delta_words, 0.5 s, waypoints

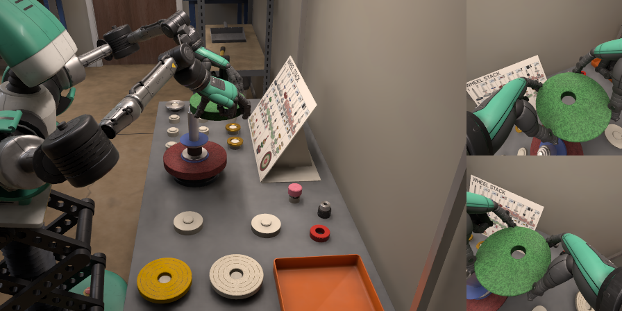R -28 502 1001, -4 94 34, 99 0 10, 96, tips 15 -16 122, 23 104 125, 6 106 125, -10 40 66, -21 39 60. L -41 500 1115, 5 94 -34, -99 0 -12, 96, tips 11 14 120, 23 -108 124, 7 -107 125, -10 -40 66, -21 -39 59. Base. Camera 1574, 0 53 85, 100 0 0

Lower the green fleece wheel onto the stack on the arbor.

R left 60 up 3 away 80 tipaway 0 close 4t511517505i501487503m500500500r500500500l500500500 L left 62 up 1 away 70 cw 1 close 4t508494502i503509503m500500500r500500500l500500499 B500500500
